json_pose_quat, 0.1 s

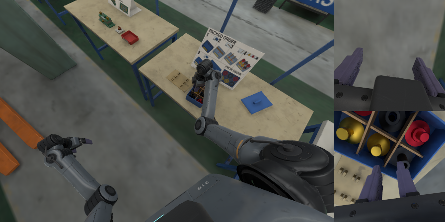R 492 -441 104, 0 0 -100, -89 46 0, 29. L 527 419 51, 0 0 -100, 0 -100 0, 94. Base. Camera 208 -28 805, 31 -18 -93, -51 -86 0
{"right": {"position": [0.492, -0.441, 0.104], "rotation": [0.001, 0.519, -0.855, 0.000], "gripper": 0.029}, "left": {"position": [0.527, 0.419, 0.051], "rotation": [0.000, -1.000, 0.000, 0.000], "gripper": 0.094}, "base": [0.000, 0.000, 0.000]}

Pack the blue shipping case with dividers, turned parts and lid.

{"right": {"position": [0.462, -0.480, 0.105], "rotation": [0.001, 0.530, -0.848, 0.000], "gripper": 0.040}, "left": {"position": [0.527, 0.418, 0.051]}}
